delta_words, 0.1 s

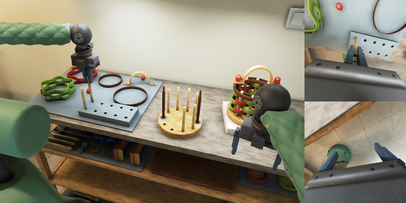R 301 580 540, 0 100 0, 85 0 -53, 110. L -291 562 996, 0 100 0, 94 0 -34, 11. Camera 718, -1 57 82, 100 1 0

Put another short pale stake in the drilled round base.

R right 0 L right 8 up 37 near 4 tipaway 0 close 11
